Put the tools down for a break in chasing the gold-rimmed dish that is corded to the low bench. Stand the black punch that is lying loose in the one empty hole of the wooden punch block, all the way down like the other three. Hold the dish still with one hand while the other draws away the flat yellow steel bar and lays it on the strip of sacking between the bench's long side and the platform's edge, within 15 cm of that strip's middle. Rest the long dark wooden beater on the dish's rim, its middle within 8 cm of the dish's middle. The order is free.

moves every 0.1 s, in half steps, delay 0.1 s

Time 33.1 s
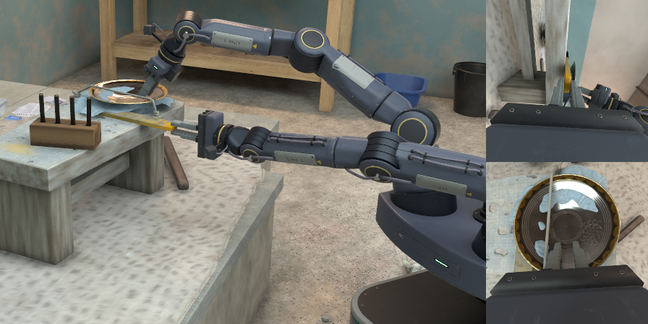C522 R438651717449584520537500593022e546611704 L462657676410500544500400500012e582645611

R502504499
R502500499
hold
hold
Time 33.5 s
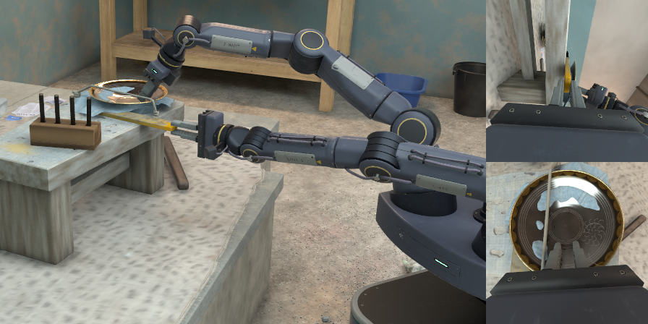C522 R438652716449584520537500593022e546612705 L462657676410500544500400500012e582646611

hold
R502500499
R502504500
R502506500
R504506499
R504508499
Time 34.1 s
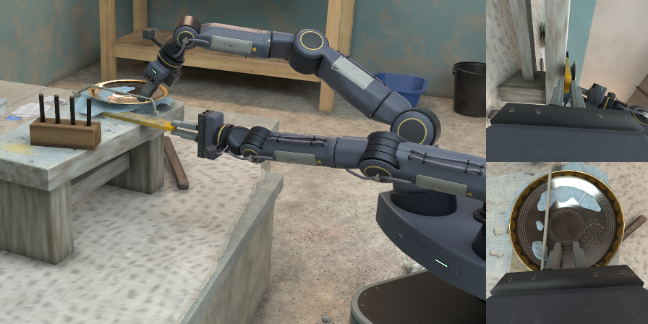C522 R438653717449583520537500593022e546612705 L462657676410501544499400500012e582646611

hold
hold
R504506499
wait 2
L509494498
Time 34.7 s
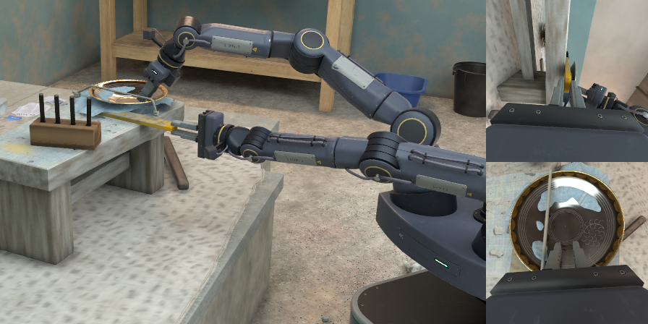C522 R438653717448583520537500593022e547612705 L462657676410500544500400500012e582646611

L514494493
L521494489
L526494486
L526494488
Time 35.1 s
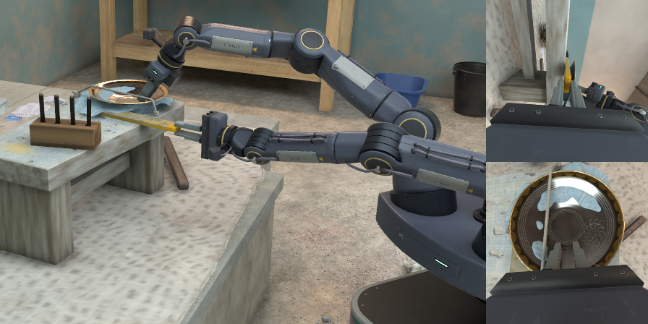C522 R438653717448583520537500593022e547612705 L466657674410500544500400500012e580636605

L518494492
L509494496
L504496499
hold
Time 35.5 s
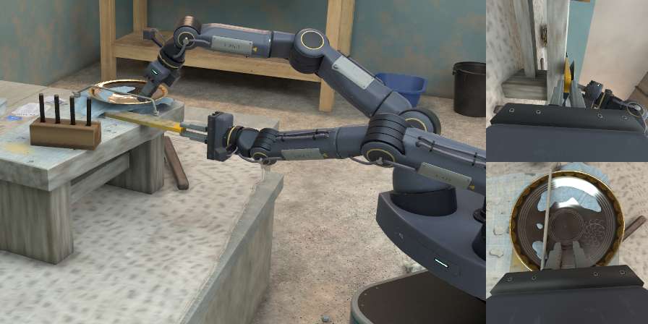C522 R438653717448583520537500593022e547612705 L468656673410500544500400500012e580633602

hold
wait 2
L500496500
L500496502
hold
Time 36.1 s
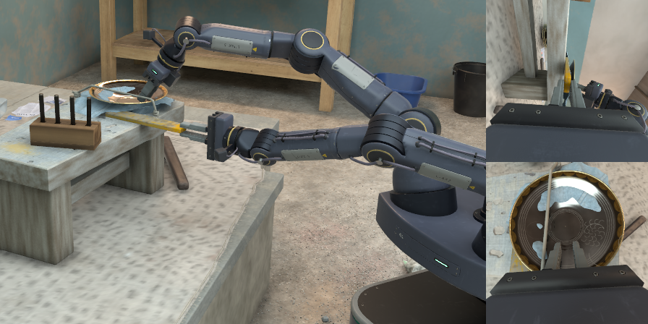C522 R438653716448583520537500593022e547612705 L467657673410500544500400500012e580633602

hold
hold
L502494500500500500512
hold
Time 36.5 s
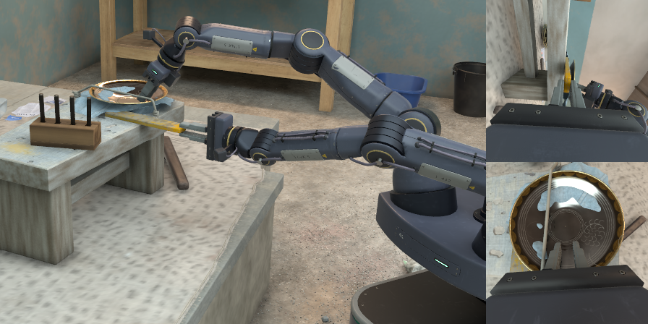C522 R438653716448583520537500593022e547612705 L467657673410500544500400500012e580633603

hold
hold
hold
hold
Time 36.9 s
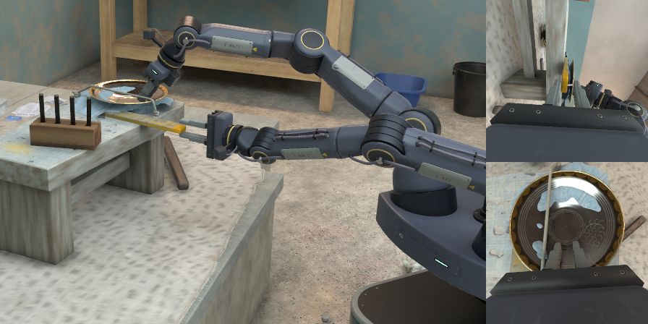C522 R438653717448583520537500593022e547612705 L467656674410500544500400500024e580633603

L502500499
hold
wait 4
L502500499
hold
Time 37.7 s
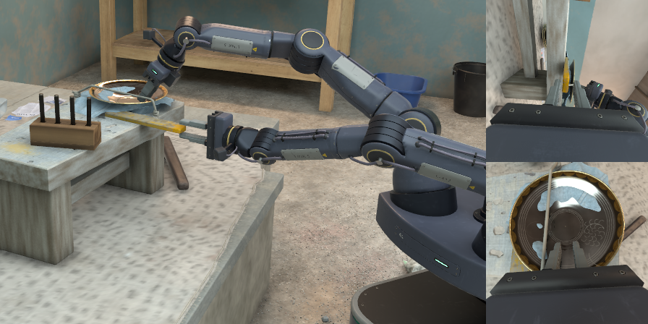C522 R438653716448583520537500593022e547612705 L467656673410500544500400500024e580633603

hold
hold
L498498501
L491498504
L483498510
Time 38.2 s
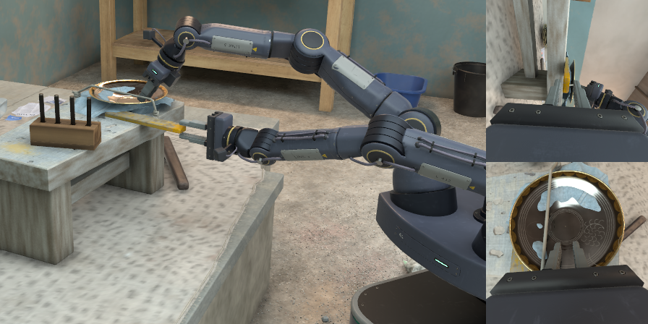C522 R438653716448583520537500593022e547612705 L467657674410500544500400500024e580635604

L480498514
L483498510
L488498505
hold
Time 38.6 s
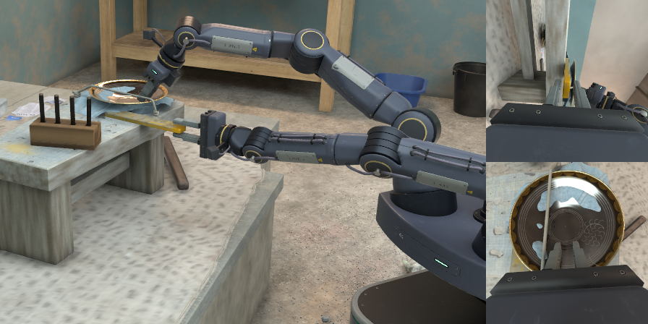C522 R438653716448583520537500593022e547612705 L462657676410500544500400500024e582645611

hold
hold
hold
L502496499500500500476
hold
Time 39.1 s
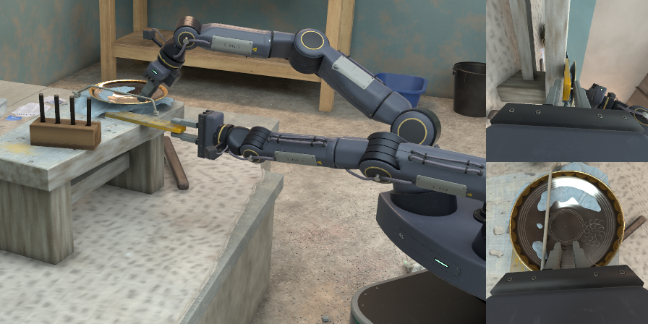C522 R438653716448583520537500593022e547612705 L462657676410500544500400500024e582646611

hold
hold
hold
hold
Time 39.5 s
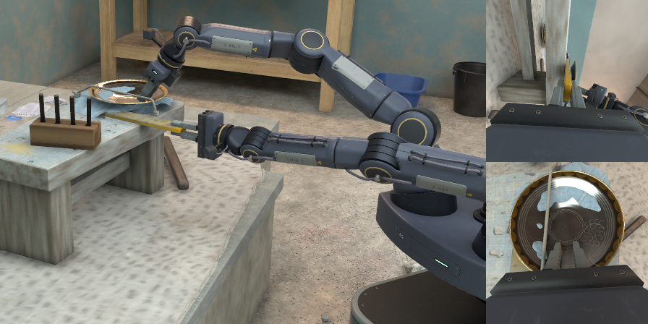C522 R438653717448583520537500593022e547612705 L462657676410500544500400500012e582646612

hold
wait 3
L504492499
hold
hold
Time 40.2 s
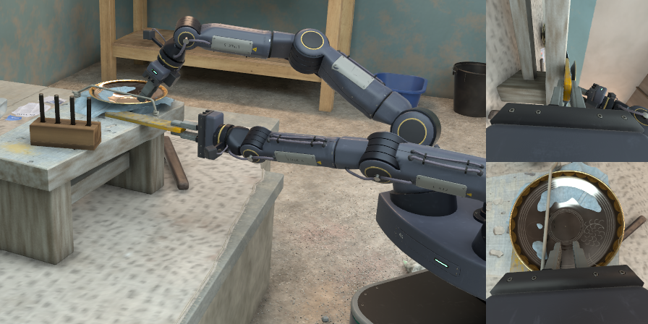C522 R438653717448583520537500593022e547612705 L462657676410501544499400500012e582646611

hold
L509494496
L514494491
L525492483
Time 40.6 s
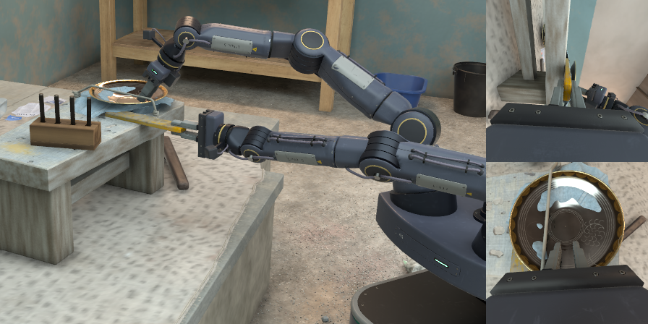C522 R438653717448583520537500593022e547612705 L463657676410501544500400500012e581641609

L534492479
L545492474
L555492470501502502500
L562490464
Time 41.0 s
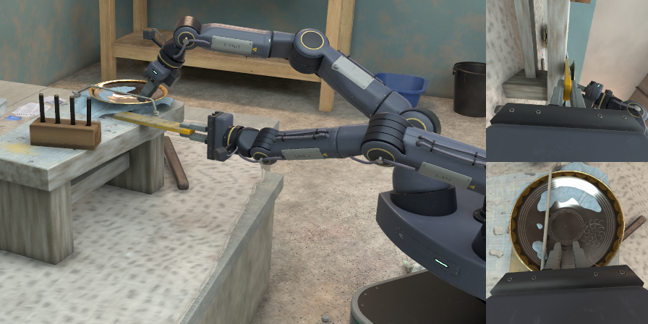C522 R438653717448583520537500593022e547612705 L471656671410501544499400500012e580627597

L569488461501500502500
L569492461
L571496462
L562514466501498502500
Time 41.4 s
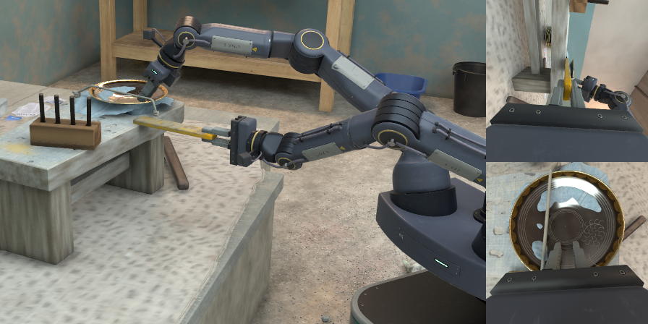C522 R438653717448583520537500593022e547612705 L485656662410501544499400501012e583614585

L555532470501496502500
L545548476502494507500e491518496
L538564478504492507500e484536506
L533578481503490505500e478550513
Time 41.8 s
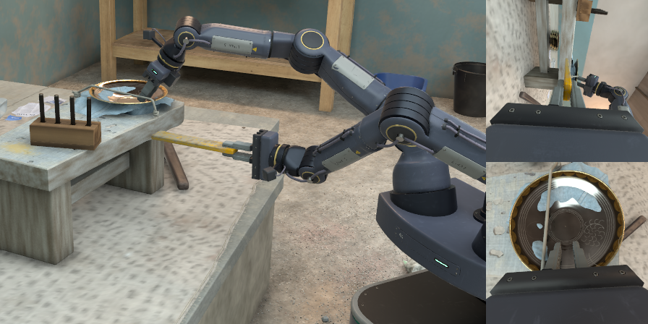C522 R438653716448583520537500593022e547612705 L497666656409502540498400501012e583615583

L531582481503490505500e478556513
L531582481503492505500
L533584481502492507500
L531582481502490507500
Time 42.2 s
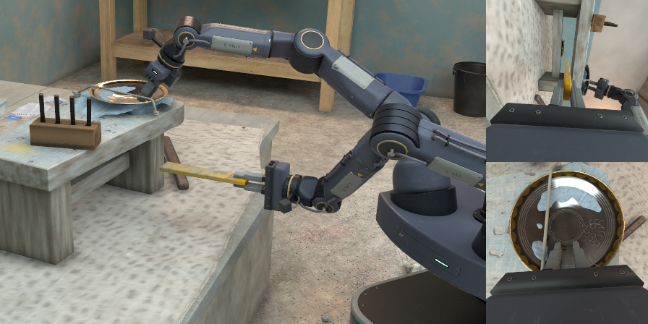C522 R438653716448583520537500593022e547612705 L503683652406503534497400501012e580623584

L530578485501490504500
L527574484501492504500
L522568487502496507500
L512556493502498507500
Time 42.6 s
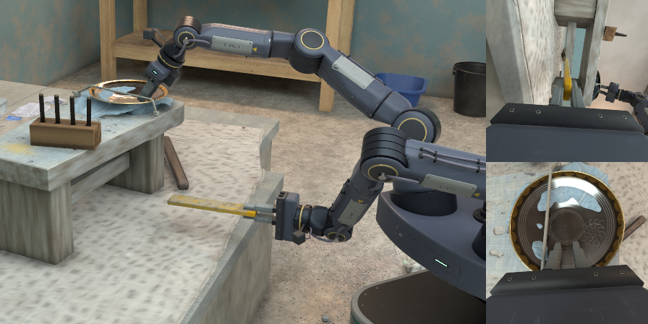C522 R438653716448583520537500593022e547612705 L510704648404503527497400501012e576640588

L507548496
L502540499
L500530498
L500520500
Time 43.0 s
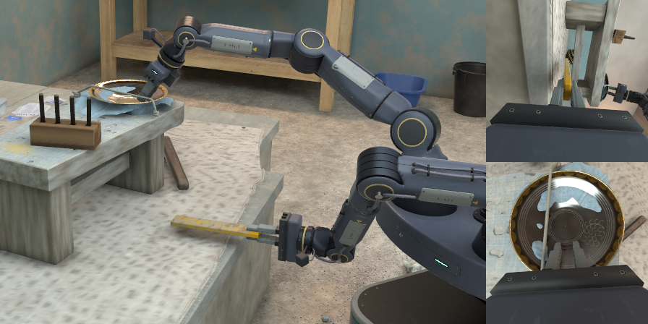C522 R438653716448583520537500593022e547612705 L511714647404503526497400501012e576647589

L502510500
hold
hold
L500492500502498509500
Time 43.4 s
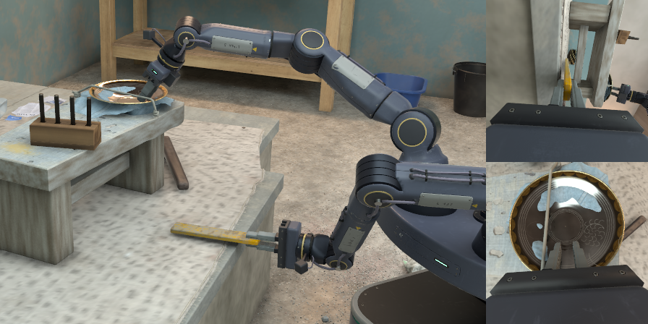C522 R438653716448583520537500593022e547611705 L511718647404503526497400501012e576651590

L500494500503498511500
hold
hold
L502494499502500507500
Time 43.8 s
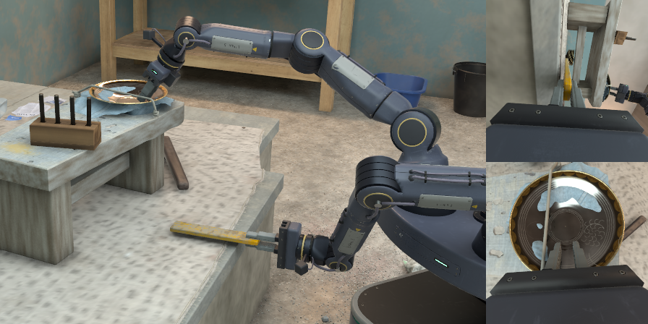C522 R438653716448583520537500593022e547612705 L511718647403501526499400500012e576652590

hold
L500496500
L500498500
L500502500
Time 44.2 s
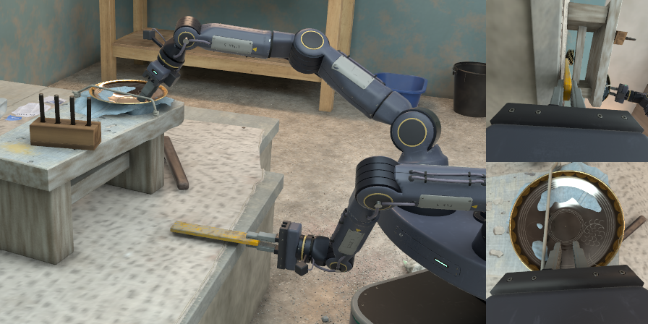C522 R438653716448583520537500593022e547612705 L511718647403501526499400500012e576652590

L500504500
L500504500
L500502498502500509500e504504509
L502504499
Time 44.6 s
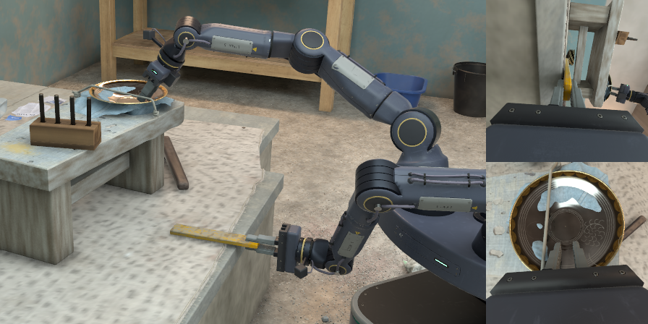C522 R438653716448583520537500593022e547612705 L511720647403500526500400500012e576654591

L502506500
L502506500
L502494500
L502494500
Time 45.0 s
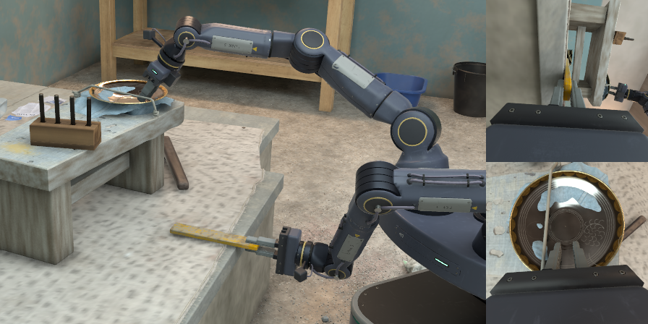C522 R438653716448583520537500593022e547611705 L511721647403497525503400499012e577655593

hold
hold
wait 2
L500496500502500507500
hold
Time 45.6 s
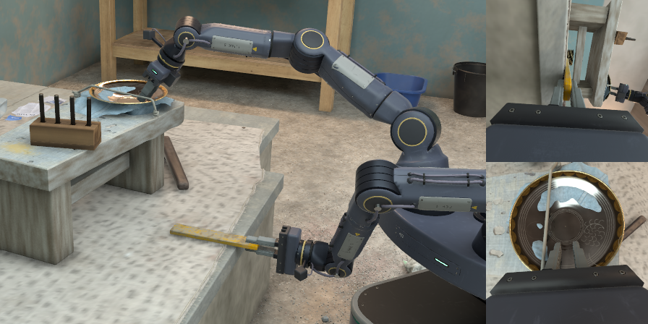C522 R438653716448583520537500593022e547611705 L511721647403498525501400500012e577655592

L500494500501500504500
hold
L502498500500500498514
hold
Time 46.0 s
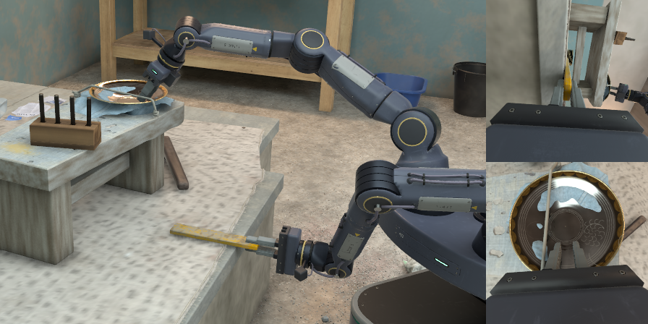C522 R438653716448583520537500593022e547611705 L511721647403499525501400500012e577654592

hold
hold
hold
L500498498
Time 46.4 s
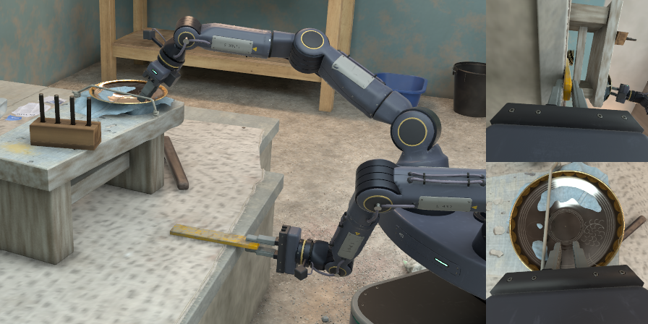C522 R438653716448583520537500593022e547611705 L511721647403499525501400500026e577655592

L500498498
hold
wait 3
L500500500
L500502502499502498500
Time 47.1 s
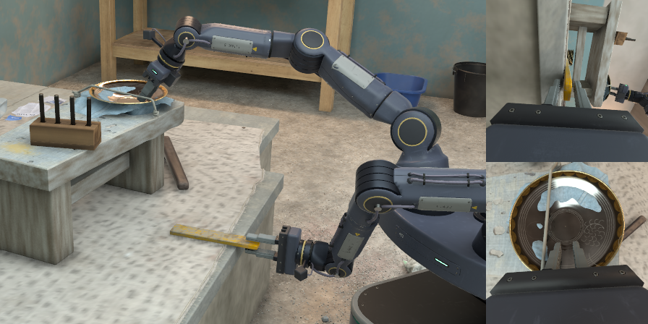C522 R438653716448583520537500593022e547611705 L511721647403499525501400499026e577655592

hold
hold
hold
L514498495
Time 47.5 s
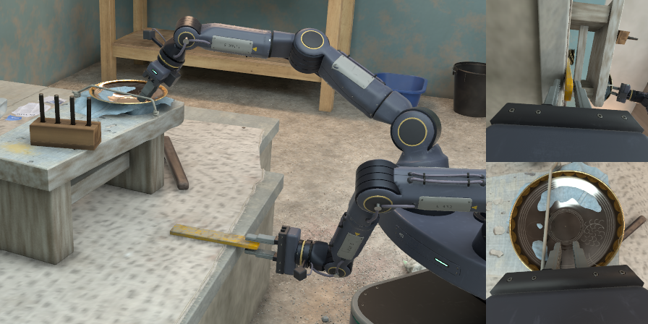C522 R438653716448583520537500593022e547611705 L510721647403500526500400500026e577655592

L527498490
L540498487
L546498487
L543490486500498500500
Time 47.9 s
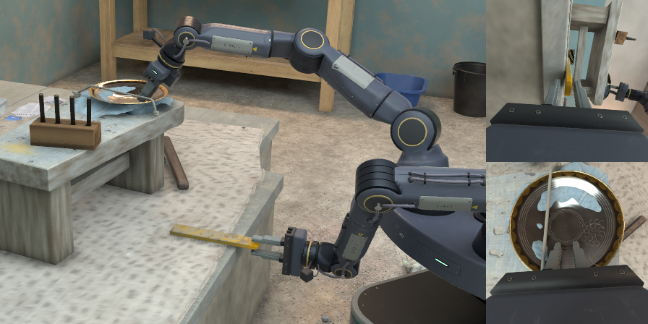C522 R438653716448583520537500593022e547611705 L517721645403500526500400500026e576653590

L530482487
L511474488
L494472490
L478478499
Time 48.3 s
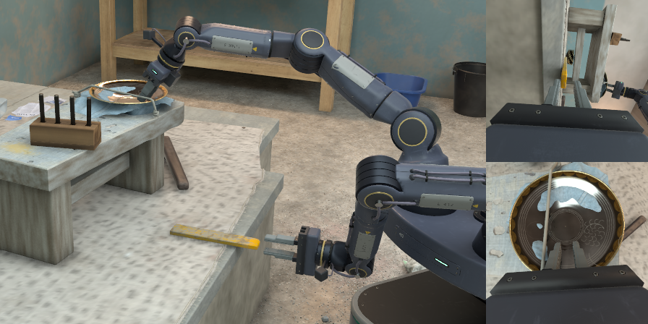C522 R438653716448583520537500593022e547611705 L522717642403500525500400500026e576649588

L469490507
L463496510
L460498511
L458498512
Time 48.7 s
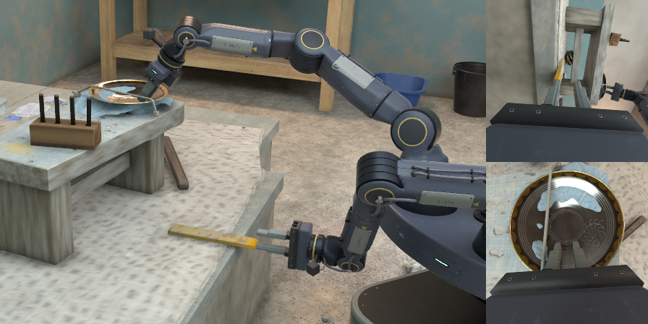C522 R438653716448583520537500593022e547611705 L515716644403500525500400500026e576649588

L460498513
L462498511
L462498511
L462498511
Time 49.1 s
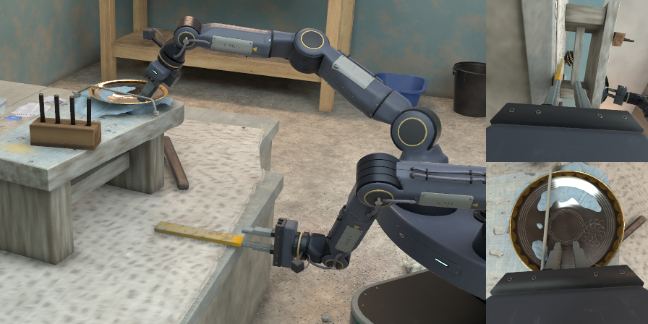C522 R438653716448583520537500593022e547611705 L506716646403500525500400500026e576651590

L462498511
L462498511
L462498511
L467498510
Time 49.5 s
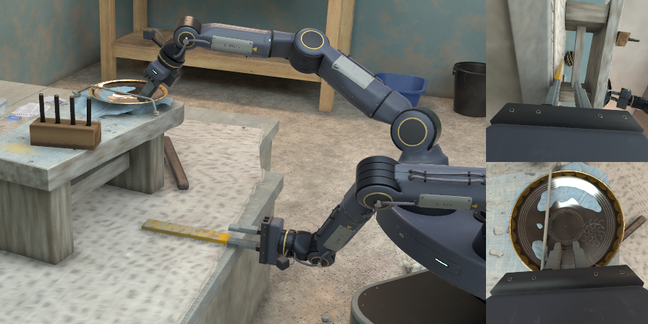C522 R438653716448583520537500593022e547611705 L498716649403500525500400500026e577653593

L478498507
L489498503
hold
hold
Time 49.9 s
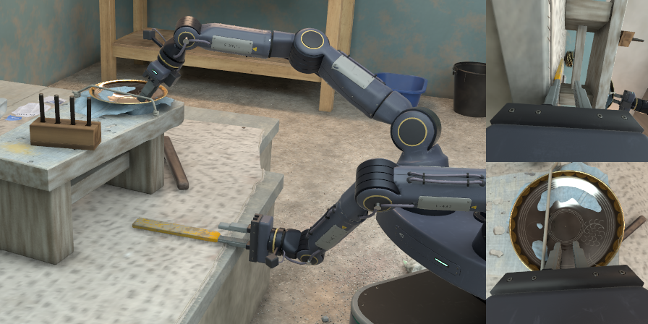C522 R438653716448583520537500593022e547611705 L493716650403500525500400500026e577655594

hold
R504498499 L511494497
R507488498 L522492493
R509470496 L540490489e498476493
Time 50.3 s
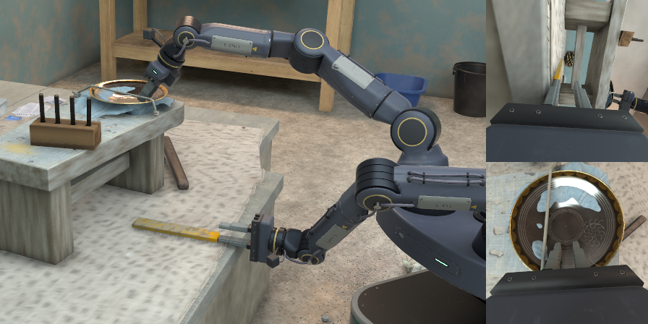C522 R438652716449584520537500593022e547611705 L495715650403500525500400500026e577654593

R511452497 L553488484
R512444495 L560484482
R512448495 L558486481
R509462496 L545490486
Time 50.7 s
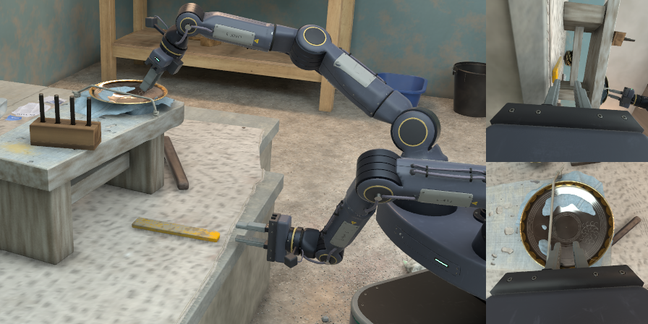C522 R440643716449584520537500593022e547609703 L506713647403500525500400500026e576648591

R506474499 L529492491
R504486499 L515496496
hold
L502498499
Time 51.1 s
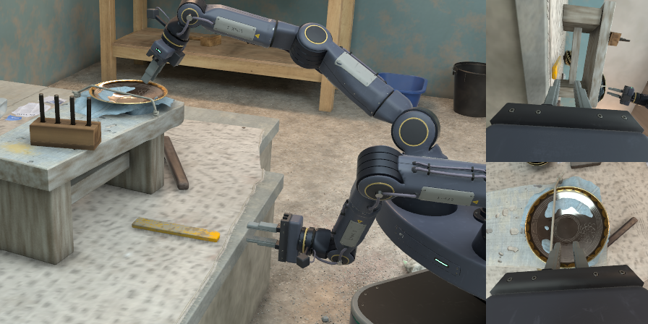C522 R441639715449584520537500593022e547607702 L511712645403500525500400500026e576646589

hold
R504498501500500500540
R508496510502502500540 L500498500
R515494522502504500540
R528492544500506502540
R538492563500508502540
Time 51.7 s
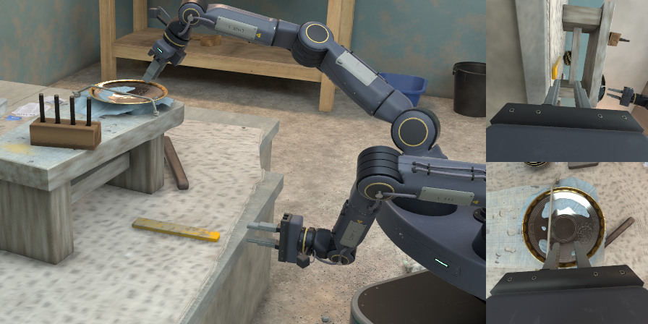C522 R443638719449584522539500592041e551605705 L511712645403500525500400500026e576646589

R550490582501510502533
R553490589501512502500
R556492592501514502500
R553498587502514500500
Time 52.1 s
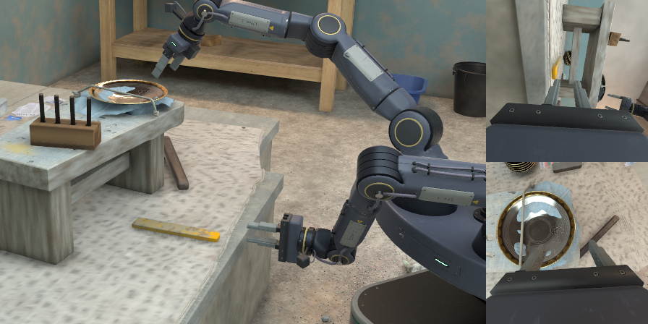C522 R452637735450583526545500589082e558602712 L511712645403500525500400500026e576646589

R548516582502514500500
R538536573501512502500
R530560563501512502500
R523578551501514502500
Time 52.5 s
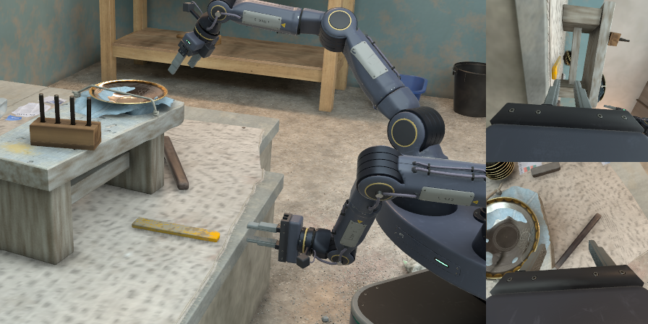C522 R461641753452582532554499584082e567600719 L511712645403500525500400500026e576646588

R519592548501514502500
R518590545501512502500
R516594545501514502500
R511594542502514500500
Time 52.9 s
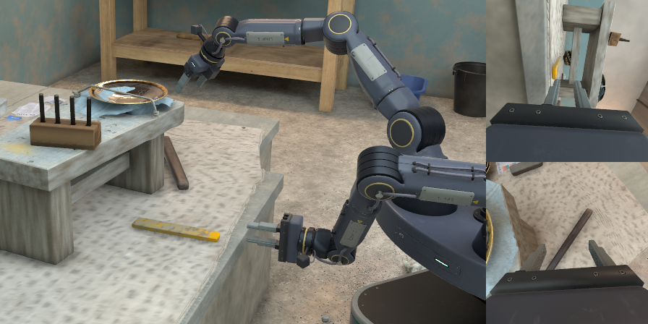C522 R466662765454581537563500578082e568605725 L511712645403500525500400500026e576646588

R498592534502512500500
R485588529501512502500
R474588523501512502500
R466586514503512503500
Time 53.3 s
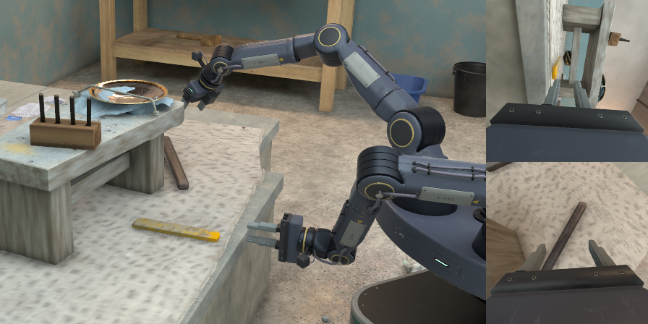C522 R465680772457580542569500572082e564614727 L511712645403500525500400500026e576646588

R468580507503510503500
R471576499501508502500
R479564495
R484552490502502500500
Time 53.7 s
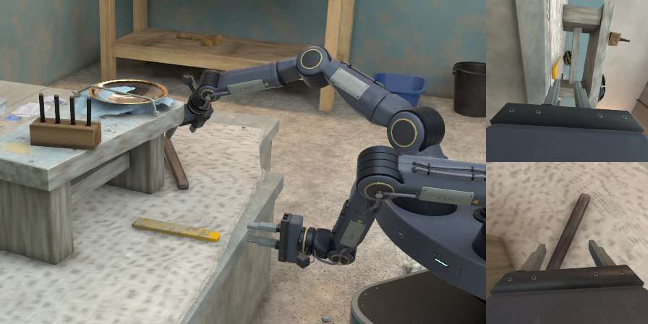C522 R458699774459579546575500566082e554629725 L511712645403500525500400500026e576646588

R492534492502502500500
R496524493
hold
R500500498
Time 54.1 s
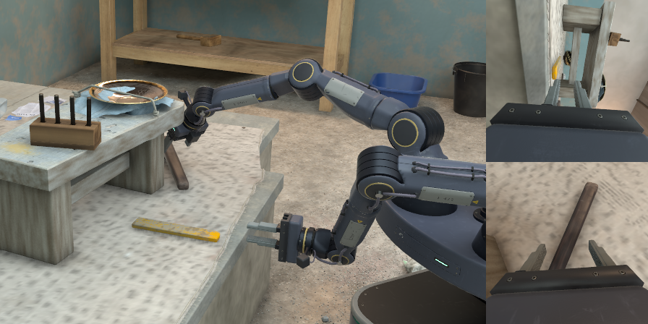C522 R455709772460579547576499566082e550636723 L511712645403500525500400500026e576646588

hold
hold
R502504500
R500510500
R499520498
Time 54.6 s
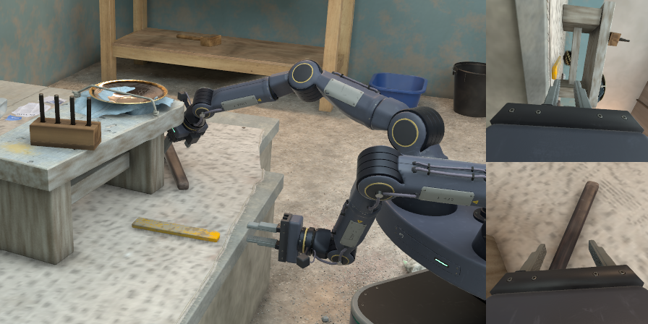C522 R455710772460579547576499566082e549637723 L511712645403500525500400500026e576646588

R499530496
R499536498
R498532500
R499526498
